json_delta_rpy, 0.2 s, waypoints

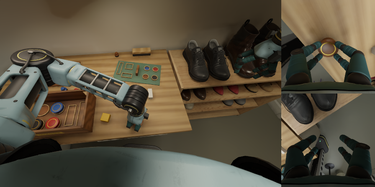R 474 -420 995, 0 0 -100, -33 -95 0, 57, tips 19 -37 130, 19 36 131, -19 36 131, -19 -36 131. L 270 31 833, 0 0 -100, 95 -31 0, 32, tips 20 24 130, 19 -24 130, -19 -23 130, -19 23 130. Base. Camera 120 4 1350, 50 4 -87, 8 -100 0

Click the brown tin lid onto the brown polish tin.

{"right": {"position": {"x": 0.1, "y": 0.1, "z": -0.2}, "rotation": {"roll": -0.2, "pitch": 0.9, "yaw": -0.1}, "thumb": {"thumb_x": 0.1, "thumb_y": -0.7, "thumb_z": 0.0}, "index": {"index_x": 0.0, "index_y": 0.4, "index_z": 0.0}, "middle": {"middle_x": 0.0, "middle_y": 0.2, "middle_z": 0.0}, "ring": {"ring_x": 0.0, "ring_y": -0.9, "ring_z": 0.0}}, "left": {"position": {"x": -1.7, "y": -0.2, "z": 3.5}, "rotation": {"roll": -0.2, "pitch": -0.1, "yaw": 0.3}, "grip": 0.15, "thumb": {"thumb_x": -1.1, "thumb_y": -10.9, "thumb_z": -3.0}, "index": {"index_x": 0.0, "index_y": 16.1, "index_z": -4.9}, "middle": {"middle_x": 0.0, "middle_y": 16.0, "middle_z": -5.1}, "ring": {"ring_x": 0.0, "ring_y": -16.2, "ring_z": -4.8}}, "base": {"forward": 0.0, "left": 0.3, "turn_left": 0.0}}
